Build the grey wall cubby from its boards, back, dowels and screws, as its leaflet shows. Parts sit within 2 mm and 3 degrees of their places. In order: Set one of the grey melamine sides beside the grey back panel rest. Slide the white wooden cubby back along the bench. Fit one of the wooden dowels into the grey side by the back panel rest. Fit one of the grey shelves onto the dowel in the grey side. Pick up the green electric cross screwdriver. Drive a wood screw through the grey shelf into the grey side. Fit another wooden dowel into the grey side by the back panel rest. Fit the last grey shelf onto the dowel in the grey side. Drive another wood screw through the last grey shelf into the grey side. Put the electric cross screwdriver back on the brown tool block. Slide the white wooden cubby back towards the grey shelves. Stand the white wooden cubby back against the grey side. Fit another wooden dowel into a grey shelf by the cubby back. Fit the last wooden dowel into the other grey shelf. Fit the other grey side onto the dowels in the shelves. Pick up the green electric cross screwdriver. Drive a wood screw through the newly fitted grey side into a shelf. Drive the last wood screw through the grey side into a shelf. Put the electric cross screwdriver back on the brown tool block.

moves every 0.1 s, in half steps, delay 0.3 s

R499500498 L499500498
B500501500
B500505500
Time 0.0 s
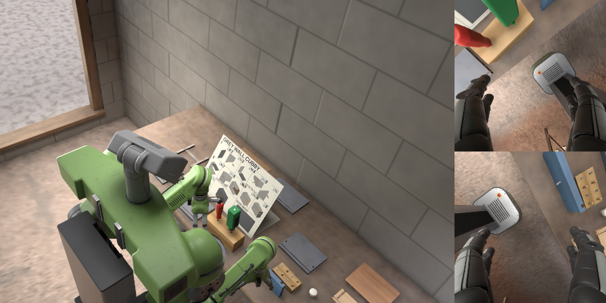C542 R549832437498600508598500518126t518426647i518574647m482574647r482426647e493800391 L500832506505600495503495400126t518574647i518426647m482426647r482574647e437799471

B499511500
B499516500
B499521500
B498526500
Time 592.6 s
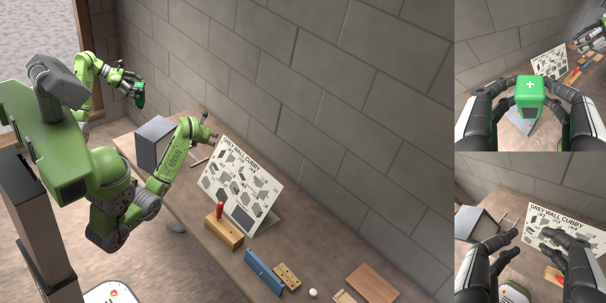C542 R498776574524571566594501465037t518473647i518526647m482527647r482474647e450776479 L424760627587548501500503400035t519525646i518474646m482475645r482526646e367774564

R416554600506478500500 L501496493
R415554598506476500500
R416552600506476500500
R416552600507478498500
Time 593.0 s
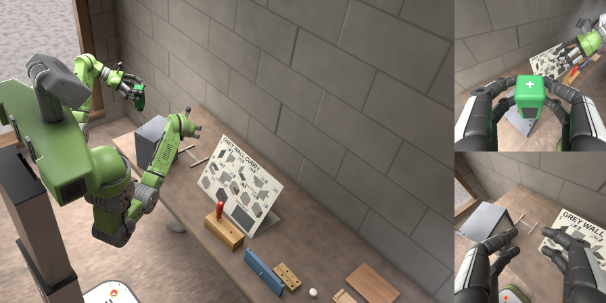C542 R479789597512570571598501482037t518473647i518526647m482527647r482474647e446779487 L423762627588548500499502400035t519525646i518474646m482475645r482526646e367776563

R421552598508478499500
R426550592508480499500
R433544580508482499500
R454540553506488500500
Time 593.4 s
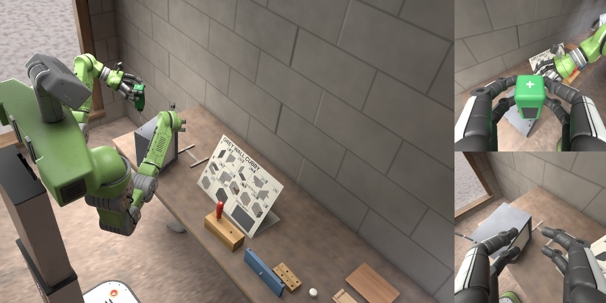C542 R460801620501568574600501499037t518473647i518526647m482527647r482474647e443779499 L423762626588548500499502400035t519525646i518474646m482475645r482526646e367776563

R476536524506494500500
R493534505
R501532496
R504528495
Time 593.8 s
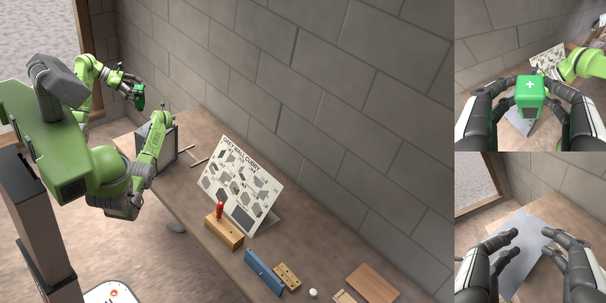C542 R447811636492565575600500510037t518473647i518526647m482527647r482474647e440775511 L423762627588548500499502400035t519525646i518474646m482475645r482526646e367776563

R503524497
R501518496
R501518496497500500500
R501518496
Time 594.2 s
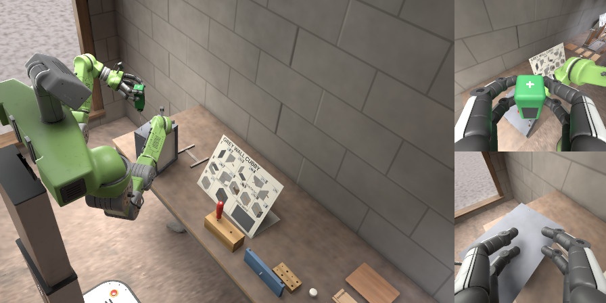C542 R447817636492564577599500510037t518473647i518526647m482527646r482474646e440777511 L423762626588548500499502400035t519525646i518474646m482475645r482526646e367776563

hold
Rr500499501
Rm500499501
hold
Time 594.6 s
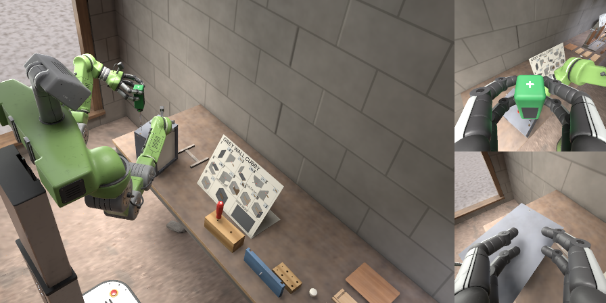C542 R446817636492563577599500510037t518473647i518526647m482527646r482474646e440777512 L423762626588548500499502400035t519525646i518474646m482475645r482526646e367776563

hold
hold
L503498500
hold
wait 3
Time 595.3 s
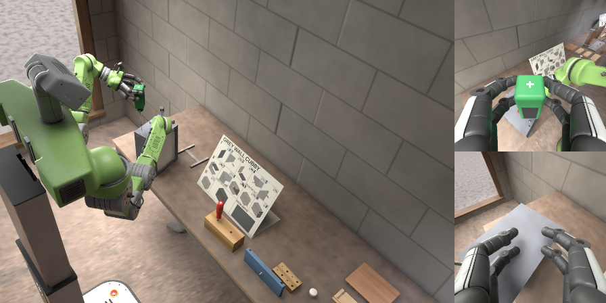C542 R447817636492563577599500510037t518473647i518526647m482526647r482473646e440777512 L424762626588548500499502400035t519525646i518474646m482475645r482526646e367776563

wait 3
Rr500499501
L494500500
L486508504
L483514504
L487514502
L494510500
hold
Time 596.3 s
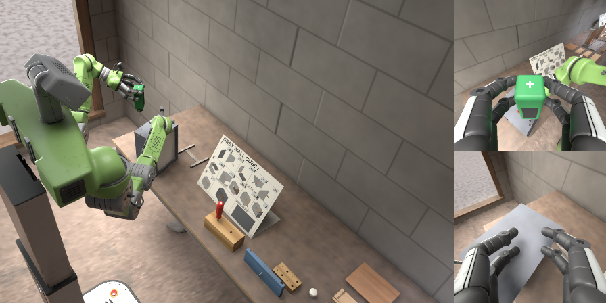C542 R447817636492563577599500510037t518473647i518526647m482526647r482473646e440777512 L422763627588548500499502400035t519525646i518474646m482475645r482526646e367776563

Rm500500501 L501500498
Li499550470m499551465r499451471
Rm500501500
Rr500499501 L500498497
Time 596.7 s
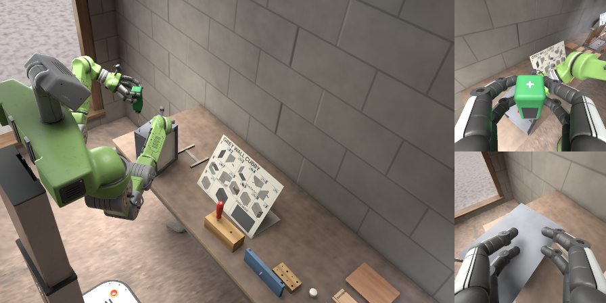C542 R447817636492564577599500510037t518473647i518526647m482526647r482473646e440777512 L421765627588548500499502400035t519525646i518474646m482475645r482526646e366777562

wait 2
Rr500499502
hold
Rm500500501
Rr500498501 L503502497
Rm500499500 L504504495
Rm500499500r500497501 L503508497
L501512498
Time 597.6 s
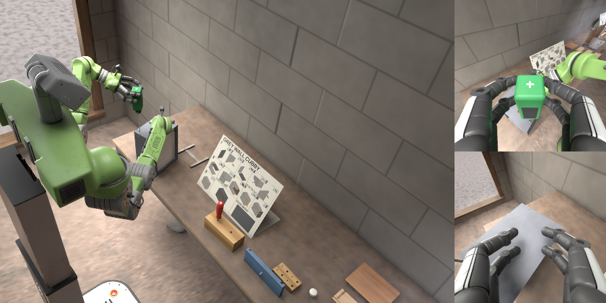C542 R446817636492563577599500511037t518473647i518526647m482527647r482475647e440777512 L421765627588548500499502400035t519525646i518474646m482475645r482526646e366777562

L500512497
L498510499
hold
hold
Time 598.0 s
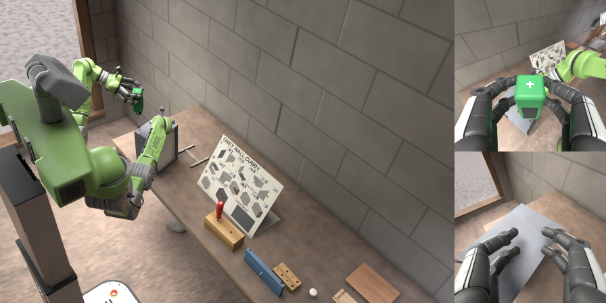C542 R447817636492563577599500511037t518473647i518526647m482527647r482474647e440777512 L421767627588548500499502400035t519525646i518474646m482475645r482526646e366778561

hold
hold
Rr500497501
hold
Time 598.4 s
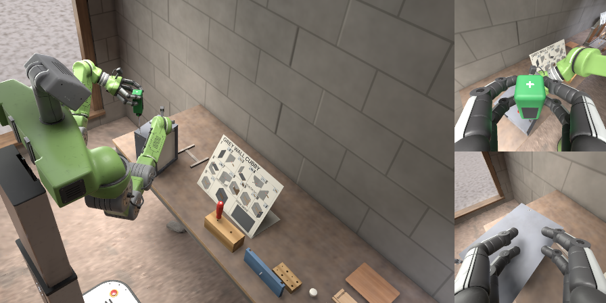C542 R447817636492563577599500511037t518473647i518526647m482527647r482474647e441777512 L421769627588548500499502400035t519525646i518474646m482475645r482526646e366779561

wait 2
L500504497
Rr500497501 L500510497
L501512498
L500510500
L500508500
L498508499
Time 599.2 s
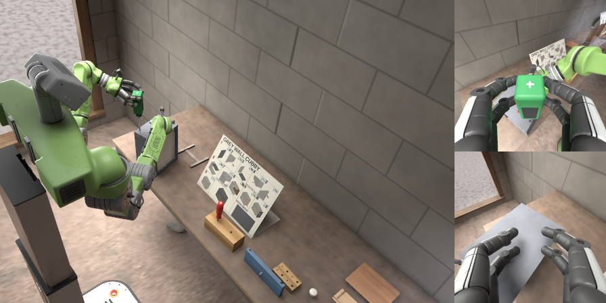C542 R447817636492563577599500511037t518473647i518526647m482527647r482474647e440777512 L421771627588548500499502400035t519525646i518474646m482475645r482526646e366780560

L498510499
L500512500
hold
hold
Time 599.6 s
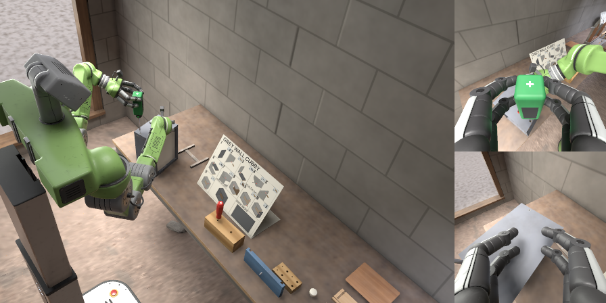C542 R447817636492563577599500511037t518473647i518526647m482527647r482473647e440777512 L421771627588547500499502400035t519525646i518474646m482475645r482526646e366780560

L500512500
hold
L500512500
hold
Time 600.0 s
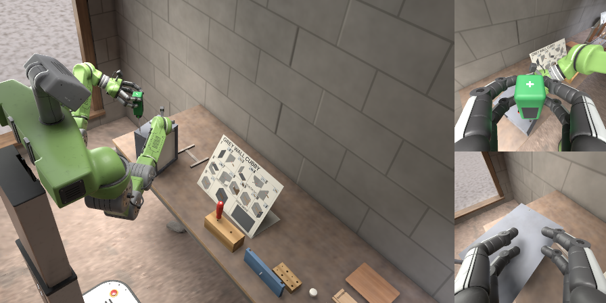C542 R447817636492563577599500511037t518473647i518526647m482527647r482473647e440777512 L421772627588547500499502400035t519525646i518474646m482475645r482526646e366780560

L500512500
L502514501
hold
L500514500
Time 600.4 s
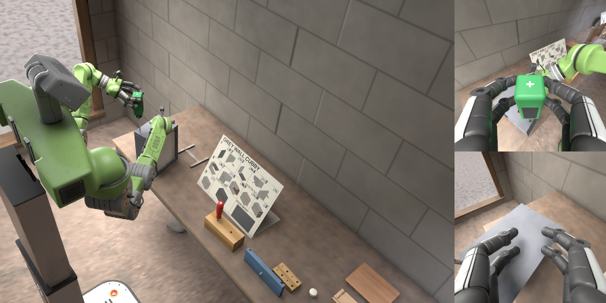C542 R447817636492563577599500511037t518473647i518526647m482527647r482474647e440777512 L421772627588547501499502400035t519525646i518474646m482475645r482526646e366781560

L500516500
hold
L502516501
L502518501
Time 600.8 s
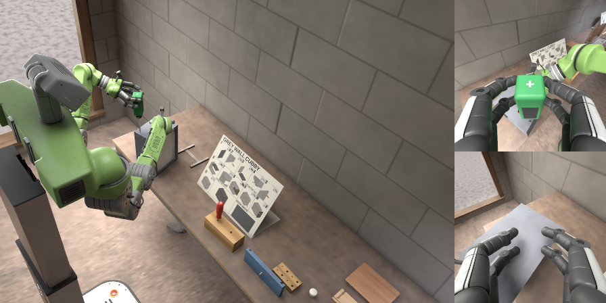C542 R447817636492563577599500511037t518473647i518526647m482527647r482474647e440777512 L421772627588547501499502400035t519525646i518474646m482475645r482526646e366781560

hold
Rr500496501 L500518500
L500520500
L502520501
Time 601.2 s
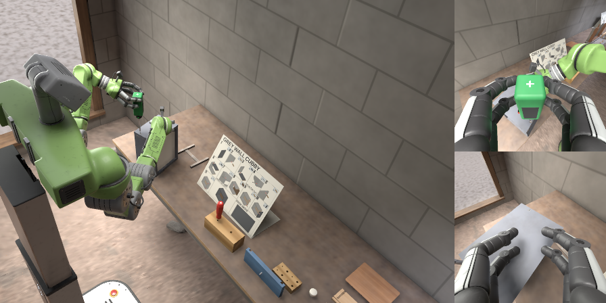C542 R446817636492563577599500511037t518473647i518526647m482527647r482474647e440777512 L421772627588547501500503400035t519525646i518474646m482475645r482526646e366781560

L502522501
Lt499463480m500549470r500450469
L500522503
L500524503
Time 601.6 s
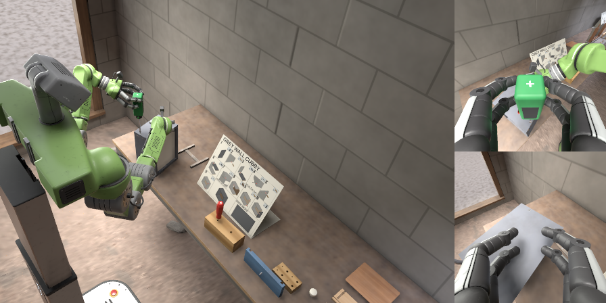C542 R447817636492563577599500510037t518473647i518526647m482527647r482473647e440777512 L421773627588547501500503400035t519525646i518474646m482475645r482526646e366781559

hold
L502524501
L502526501
hold
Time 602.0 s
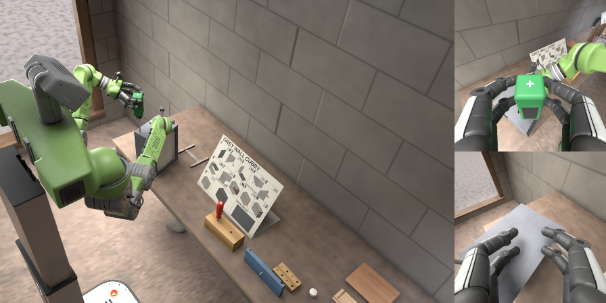C542 R446817636492563577599500510037t518473647i518526647m482527647r482474647e440777512 L421773627588547501500503400035t519525646i518474646m482475645r482526646e366781559

Rm500500501 L500526503
L500528503
L500528503
L500528503
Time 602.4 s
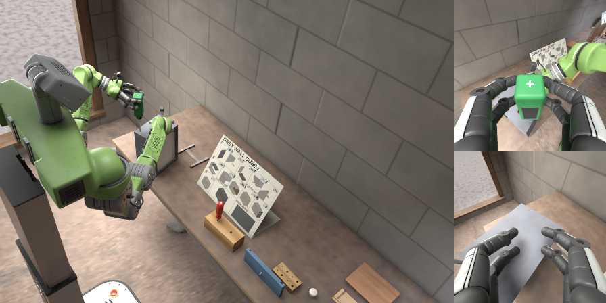C542 R446817636492563577599500510037t518473647i518526647m482527647r482474647e440777512 L422773626588547501500503400035t519525646i518474646m482475645r482526646e366782559

L502530504
L503530503
L502530501
Rm500500499 L500532503
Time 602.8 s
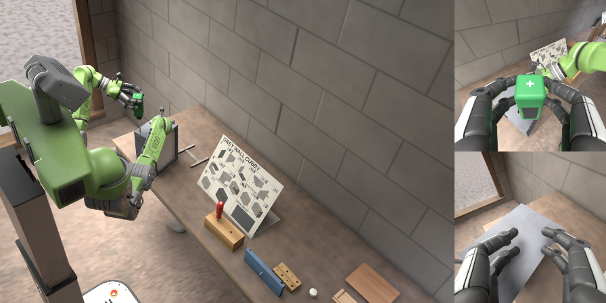C542 R446817636492563577599499510037t518473647i518526647m482526647r482473647e440777512 L421774626588547501500503400035t519525646i518474646m482475645r482526646e366782559

L502532504
L502532504
L502534504
L502534504
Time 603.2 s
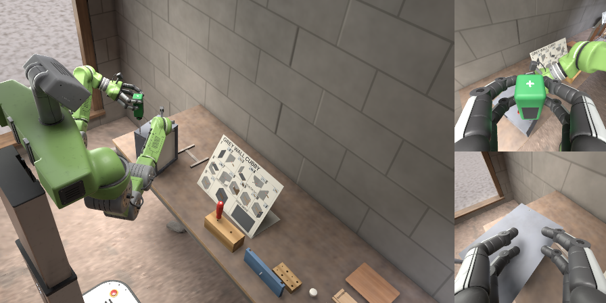C542 R446817636492563577599500510037t518473647i518526647m482527647r482473647e440777512 L421774626588547502500503400035t519525646i518474646m482475645r482526646e366782559

L502534504
L502536504
Rm500500501
L502536504
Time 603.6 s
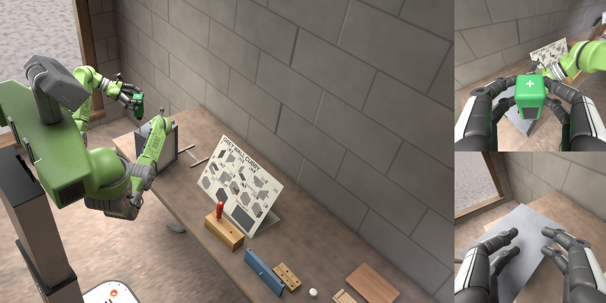C542 R446817636492563577599500510037t518473647i518526647m482527646r482473647e440777512 L422775626588547502500503400035t519525646i518474646m482475645r482526646e366783559

Rr500497501 L502536504
L502536504
L502538504
hold
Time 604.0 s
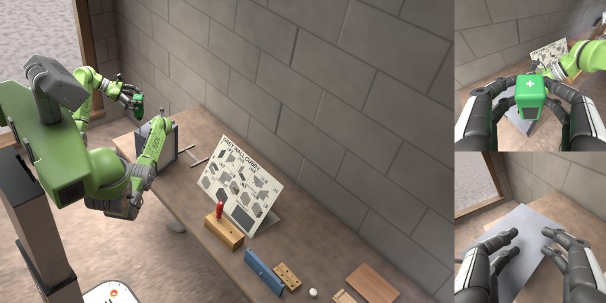C542 R446817636492563577599500510037t518473647i518526647m482526647r482473647e440777512 L422775626588547502500503400035t519525646i518474646m482475645r482526646e366783558

L502538504
hold
hold
hold
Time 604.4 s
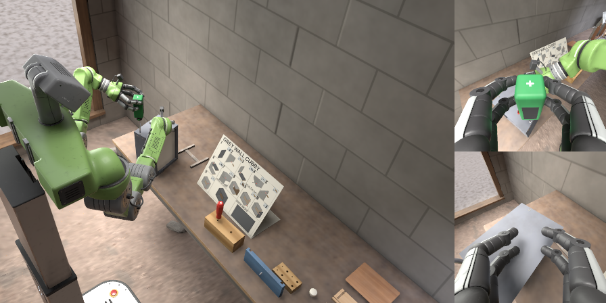C542 R446817636492563577599500510037t518473647i518526647m482526647r482473647e440777512 L422775626588547502500503400035t519525646i518474646m482475645r482526646e366783558

hold
hold
Rr500498501
hold
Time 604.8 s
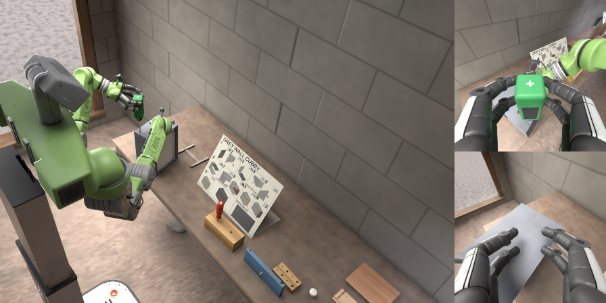C542 R446817636492563577599500510037t518473647i518526647m482526647r482473647e440777512 L422776626588547502500503400035t519525646i518474645m482475645r482526646e366783558

Rm500501500
L502534504
Rr500498500
hold
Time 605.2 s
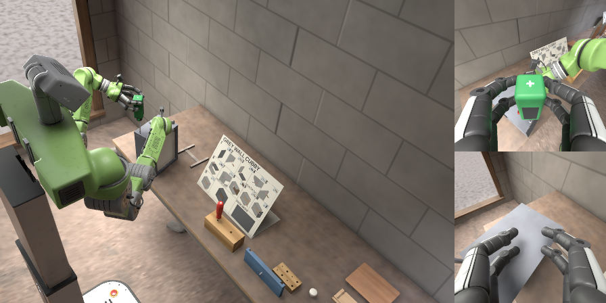C542 R446817636492563577599500510037t518473647i518526647m482526647r482473647e440777512 L422776626588547502500503400035t519525646i518474645m482475645r482526646e366783558

hold
hold
hold
hold
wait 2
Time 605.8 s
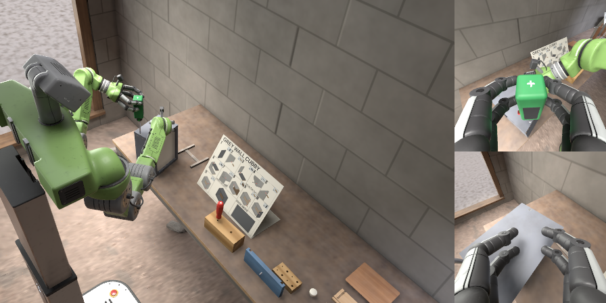C542 R446817636492563577599500510037t518473647i518526647m482527646r482473646e440777512 L422776626588547503501503400034t519525646i518474645m482476644r482526646e366784557

L503534505
L503536505
Rr500499501 L502540504
L502540504
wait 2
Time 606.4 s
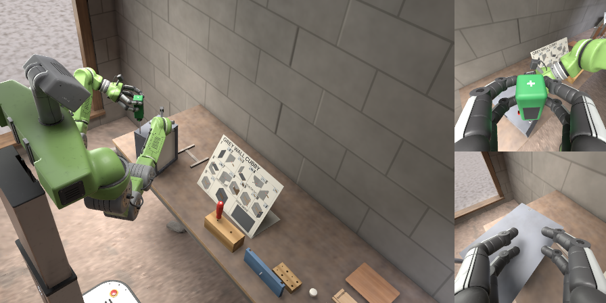C542 R446817636492563577599500510037t518473647i518526647m482527646r482473646e440777512 L422776626588547503501503400035t519525646i518474645m482476644r482526646e367784558

hold
hold
Rm500499500r500498501
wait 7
L500532506
L500524506
L499516507
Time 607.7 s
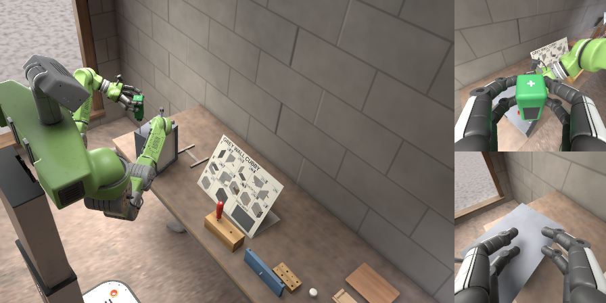C542 R446817635492563577599500510037t518473647i518526647m482527647r482473647e440777512 L422776626589546503501503400035t519525646i518474645m482476644r482526646e366784558

Rr500498500 L499506504
L499490502
L499472502
Rm500500501 L500446500
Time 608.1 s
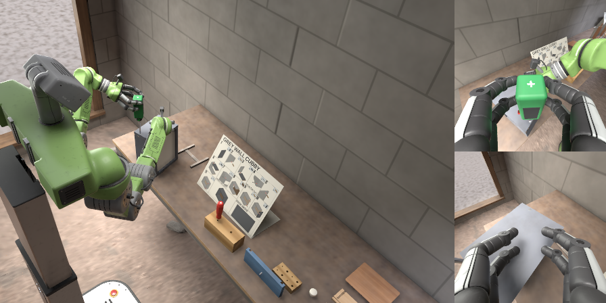C542 R446817636492563577599500511037t518473647i518526647m482527646r482473647e440777512 L421776627588547502501502400035t519525646i518475645m482476644r482526646e366783558

L500436497
Rr500500501 L500454497
Rm500501501
hold
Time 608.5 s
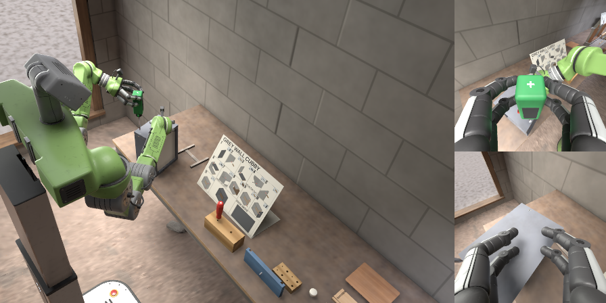C542 R447817636492564577599500511037t518473647i518526647m482525646r482472646e440777512 L421768627588548500499502400035t518525646i518475645m482475645r482526646e366779560

Rr500500501
Rm500502501
hold
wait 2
Rr500500501 L501500498
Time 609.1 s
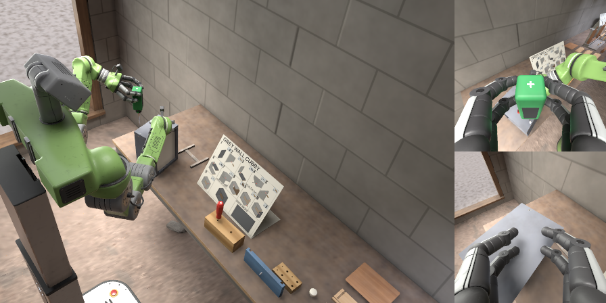C542 R446817636492564577599500510037t518473647i518526647m482526646r482473646e440777512 L421765627588548500499502400035t518525646i518475645m482475645r482526646e366776562

Rr500500502
L500500497
Rm500502501
Rm500502501
Rr500499501
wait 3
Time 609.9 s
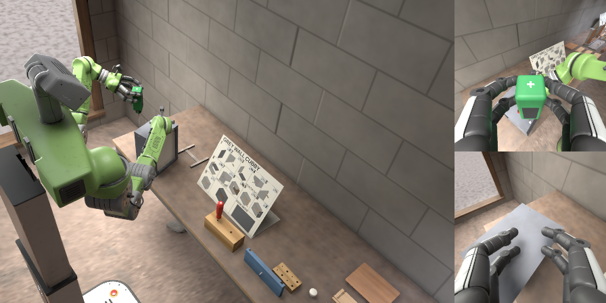C542 R446817636492564577599500511037t518473647i518526647m482526647r482474647e440777512 L421765627588548500499502400035t518525646i518475645m482475645r482526646e366776562

Rr500499500
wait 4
R501496496m500503501
R502470494
R509442489500502500500
R522426474503504500500m500499500
R552426440506512500500m500498499
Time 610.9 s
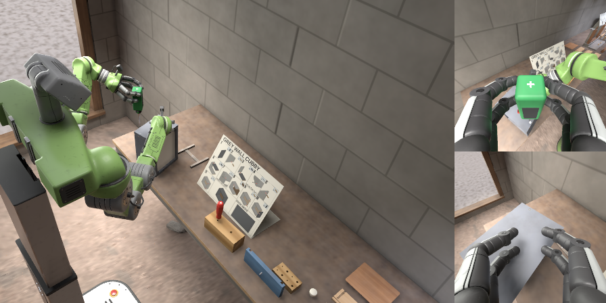C542 R446816636492565576599500511037t518473647i518526647m482528647r482473647e440777512 L421765627588548500499502400035t518525646i518475645m482475645r482526646e366776562

R583428408507520498500
R600430391508524497500
R607432386510526498500
R607436389510528498500
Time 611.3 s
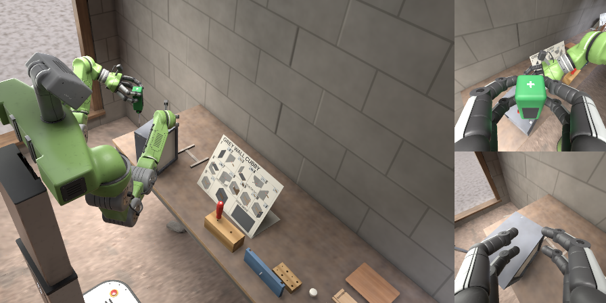C542 R455802628497562578600499504037t518473647i518526647m482527647r482473647e442777506 L421765627588548500499502400035t518525646i518475645m482475645r482526646e366776562

R603438393508528497500 Lt501463481i499549470m499549469r499450469
R588444404507526498500
R573450415507524498500
R560460428505520497500e504510471 Le502498501
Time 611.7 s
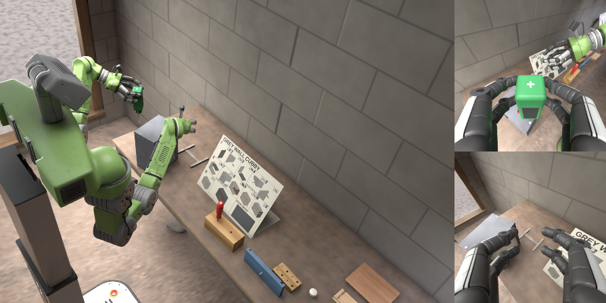C542 R478787604514556582599498484037t518473647i518526647m482527647r482473647e445782488 L422765627588548500499502400035t518525646i518475645m482475645r482526646e366776562

R552466437504518495500 L504496495500498500500
R546472444505516497500 L530488489499492504500
R542474449505514497500 L558480482498484511500
R543476447504514498500 L575482475495480512500
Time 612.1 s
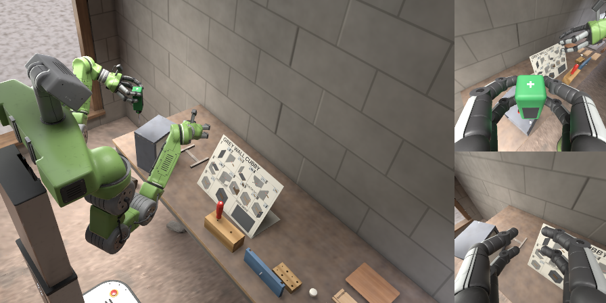C542 R494777588528552581595498469037t518473647i518526647m482527647r482473647e446784478 L421765627588548500499502400035t519525646i518475645m482475645r482526646e366776562

R546474444504514498500 L583488471493480508500
R552472440504512498500 L584496467492482503500
R559470435504512498500 L580504466492482501500
R570462425504516498500 L572514469493480502500
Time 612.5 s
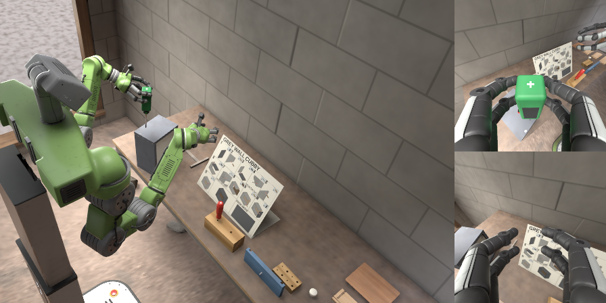C542 R503771577537548579591497459037t518473647i518526647m482527647r482473647e446785473 L434763624584554508511499401035t519525646i518475645m482475645r482526646e371776560

R579458415504518498500 L562518471495478506500
R587454409504516498500 L550520472494472513500
R591454407504516501500 L539520476496468520500
R590454411504518501500 L527516481500468524500
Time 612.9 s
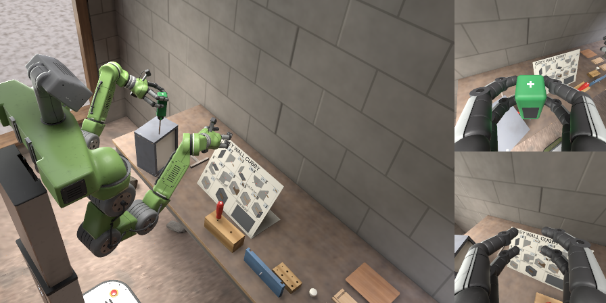C542 R518764562546545577586498450037t518473647i518526647m482527647r482473647e448784469 L451765619581557517525494403034t519525646i518475645m482475645r482526646e378779555

R579460421503516500500 L516508488503470524500
R548476451501510498500 L507502492502482513500
R513490482 Le513508509
R496496499 L496498499500500500500
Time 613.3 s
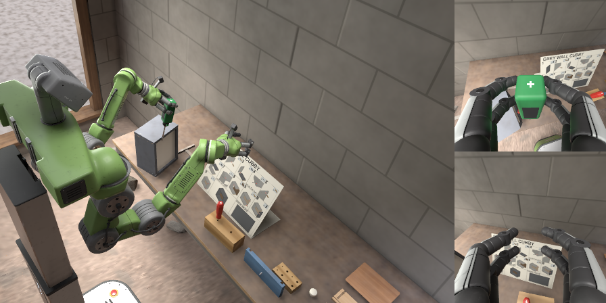C542 R538754543555543572580500440037t518473647i518526647m482527647r482473647e455779466 L459770615565568533547498412034t519525646i518475645m482475645r482526646e384779549

hold
hold
L497496497
B503497500
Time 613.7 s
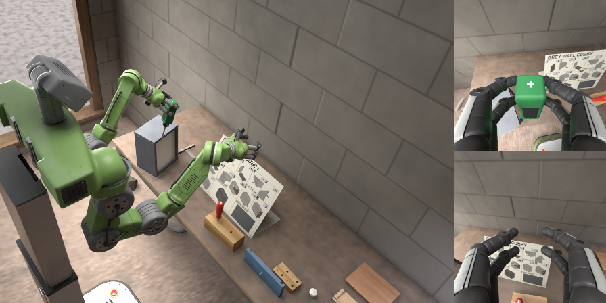C542 R542752539557542571578500437037t518473647i518526647m482527647r482473647e457778466 L460770615561570537552500414034t519525646i518475645m482475645r482526646e386779549

B512490500
B521482500
B524479500
Lt499463481m499550468 B518484500
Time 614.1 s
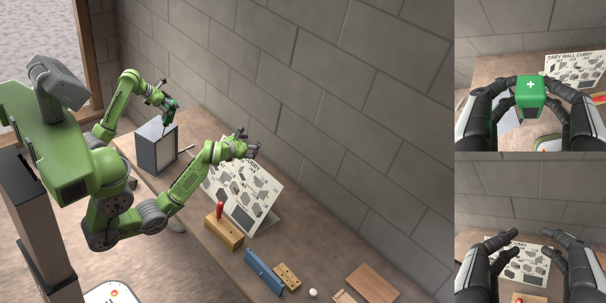C542 R543752539557542570578499437037t518473647i518526647m482527647r482473647e458778466 L460770615561570536551500414034t519525646i518475645m482475645r482526646e387779549

hold
hold
hold
hold
